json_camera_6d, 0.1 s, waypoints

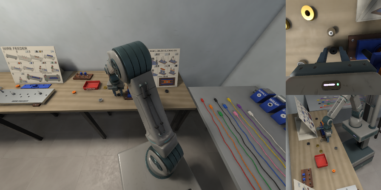R -190 -6 745, 0 68 73, 100 -2 2, 39. Camera 556, 0 -68 -73
{"arm": {"position": [-0.190, -0.006, 0.745], "rotation": [-0.029, -0.730, 0.682, 1.000, -0.019, 0.022], "gripper": 0.039}}

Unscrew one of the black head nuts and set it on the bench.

{"arm": {"position": [-0.190, -0.006, 0.745], "rotation": [-0.032, -0.729, 0.684, 0.999, -0.021, 0.024], "gripper": 0.039}}
